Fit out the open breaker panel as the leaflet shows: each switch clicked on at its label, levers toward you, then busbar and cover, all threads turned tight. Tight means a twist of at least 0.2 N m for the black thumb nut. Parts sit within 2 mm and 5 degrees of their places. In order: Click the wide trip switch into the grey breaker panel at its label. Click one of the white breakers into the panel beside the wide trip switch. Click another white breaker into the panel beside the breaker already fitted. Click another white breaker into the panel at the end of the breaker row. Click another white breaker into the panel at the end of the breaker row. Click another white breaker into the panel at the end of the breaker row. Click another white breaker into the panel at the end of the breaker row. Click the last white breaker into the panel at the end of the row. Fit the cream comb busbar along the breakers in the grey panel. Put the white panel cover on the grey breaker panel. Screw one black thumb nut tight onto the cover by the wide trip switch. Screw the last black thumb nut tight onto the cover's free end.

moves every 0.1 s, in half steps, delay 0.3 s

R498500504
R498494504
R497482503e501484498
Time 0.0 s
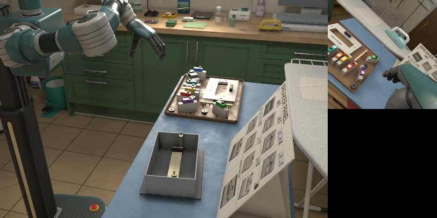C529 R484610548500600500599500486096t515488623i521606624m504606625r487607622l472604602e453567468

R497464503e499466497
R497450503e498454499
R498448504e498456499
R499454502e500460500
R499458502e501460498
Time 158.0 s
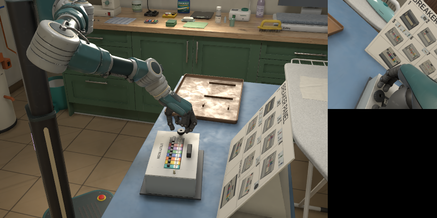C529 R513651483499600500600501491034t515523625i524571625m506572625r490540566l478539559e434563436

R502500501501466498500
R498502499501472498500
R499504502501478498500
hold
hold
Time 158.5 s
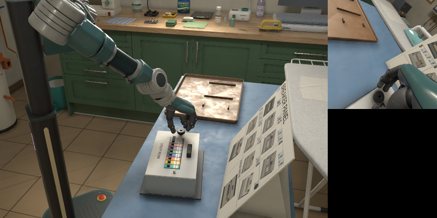C529 R513651482500600500590500544034t515523625i524571625m506572625r490540566l478539559e441547440

hold
hold
hold
R497506501499500502500t500503500i499498500m500498500
R496510500t500509500i499493500m500492500
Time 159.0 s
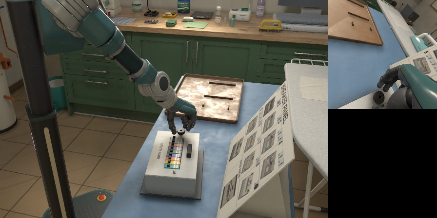C529 R514652482501600500585500552034t515523625i524571625m506572625r490540566l478539559e447541443

Rt500511500i500489500m500488500
R497502501500502500500t500505500i500490500
R497500501500512500500t500504500i500502500m500502500e483518490
R495502502499524502500t501510497i499497499m500495498r500500499
R495502502500530500500t502522492i498492497m500490495r500500497l501500498e455552478
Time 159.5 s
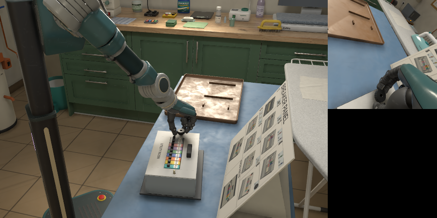C529 R513653482500600500585500552022t515530625i524566625m506566626r490540566l478539559e448542443

R497500503500538500500t504528488i498486495m499484493e460552482
R497500503499560502500t503526489i498486495r500500497l501500497e463556484
R498500504499580502500r500500497
R498500504497598501500t503524490l500500498
R500500504497610501500r500500497l500500498
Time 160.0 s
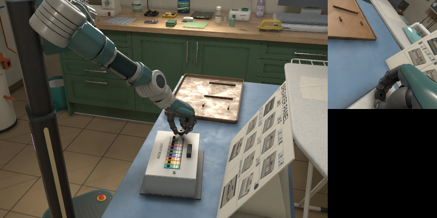C529 R513653482500600500593500538018t515533624i524565625m506566626r490540564l479539558e439551439

R501500503499618502500
R501500503499620502500r500501497l500501498e610538522
R499500502497622501500
R499500502497622501500r500501498l500501498
R500500500498622504500
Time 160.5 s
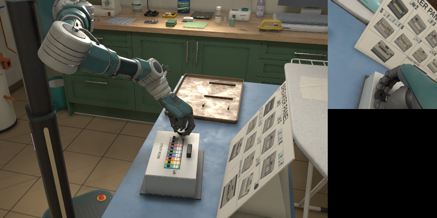C529 R514653483500600501587501451017t516533624i524564625m505565625r490540560l479540554e445567437

R500500500498620504500r499501498l500501498
R498500499499620502500
R498500499499622502500e551496529
R496500498502622501500t502526489m501487495r500502499
R496500498502622501500
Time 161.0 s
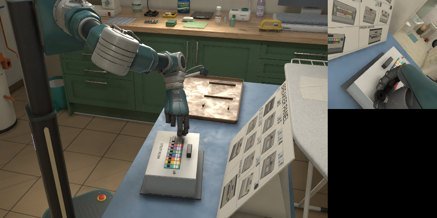C529 R514653483501600501500501400017t516532624i524564625m505564625r490541557l478541552e472571447

R496500498502622501500
R496498498502622501500
R496500498502622501500
R496500498502622501500
R494498499500622500500
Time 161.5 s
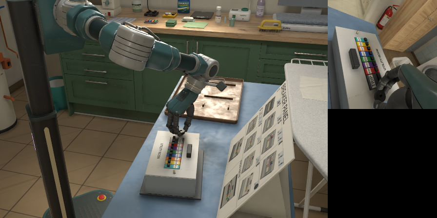C529 R514653482501600500413501451017t515532624i524563625m507564625r490543555l478542551e479571452

R494498499501622498500
R494500499501622498500
R494498499503622499500
R496498500501622498500
R496500500501624498500
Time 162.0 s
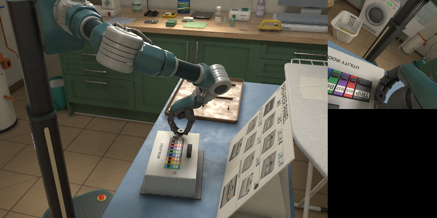C529 R514653482500600498415501552017t514531624i524563624m507564625r490543555l478542551e470570446

R495500502501624498500t505527489i498489497
R495500502501622498500
R496498500501606498500e401516482
R496498500501584498500e418530488
R497498503501556498500t506526490m499485494
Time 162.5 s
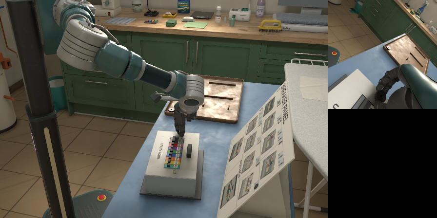C529 R513654482499600499504501600017t513531624i524562624m507564625r490543555l478542551e449564439

R497498503501526498500
hold
hold
Rt506525490m499486494
Rt503513496i499495498m499493497
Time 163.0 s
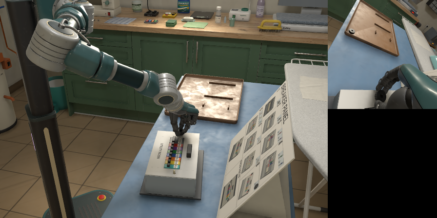C529 R513654482499600500562500579017t514532624i524563625m507565626r490543555l478542551e435564436

R497496503499496502500t499500500i500501500m501500500
R497490501500476500500t500499500m501501500
R497486501498452499500t500498500i500501500m501501500e515530500
R500486500499420497500t501498500i500502500m500501500e539538506
R501490498499394497500t500497500i500504500m500502500e572532510
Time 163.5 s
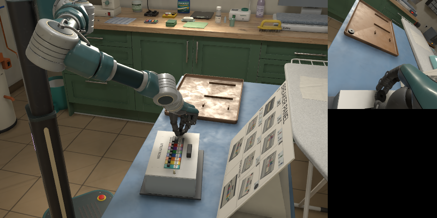C529 R513653482499600500561500579019t514531624i524564625m506566626r490543555l478542551e435564436

R503494499501382498500t501493500i500506500m500505499r500499502l500499501e598516517
R504496500500380500500m500504499r500498506l501498505
R504498502499380502500m499502499r500498504l500499504
R501498503499380502500r500498507l500499503
R500500504500380500500l501498503
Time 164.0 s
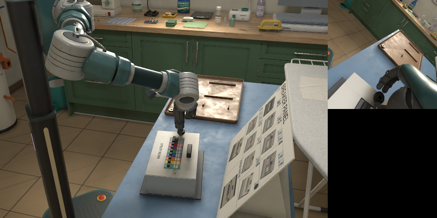C529 R513651482500600499493501600027t514527624i524568625m507570626r490543556l478541551e447570438

R501500503500380500500r500500504l501498503
R499500502498380499500r500500502
R497500503498380499500r500500502
R497500503498378499500i499500500l500501501
R497500503498378499500
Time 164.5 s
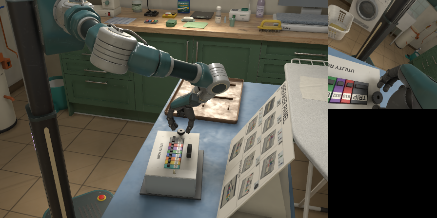C529 R514651482500600500410500543034t515523624i524571625m506572625r490540564l479538557e470570446

R497500503500380500500l500501501
R497500503500382500500
R497500503500382500500
R495500502498380499500
R495500502500380500500
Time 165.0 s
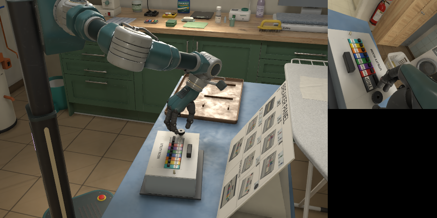C529 R514651482501600500413501451034t515523624i523571625m506572625r490540566l479539559e478571451

R495498502500380500500
R497498503501380498500
R497498503501380498500
R496498500501382498500
R496498500501382498500
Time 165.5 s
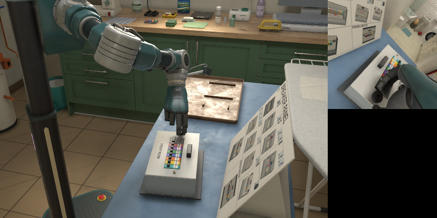C529 R514651483499600501510501401034t515523624i523571625m506572625r490540566l479539559e469570446

R496498500503380499500e360496471
R496498498503382499500
R498500499503398497500
R500500496502418496500
R503500499503432499500e509442509
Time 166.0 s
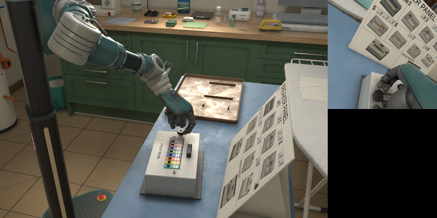C529 R513651483498600499591502459034t515523624i523571625m506572625r490540566l479539559e444561438

R503500499503442499500
R502500501501454498500
R499502502501464498500
R499502502500468500500
R500502500500478500500
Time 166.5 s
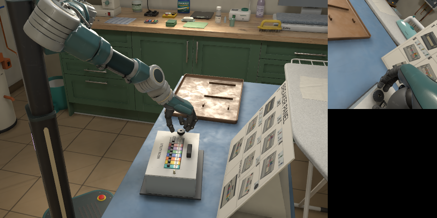C529 R513651482499600500596501526034t515523624i523571625m506572625r490540566l479539559e437550438

hold
hold
R495500502500500500500
hold
hold
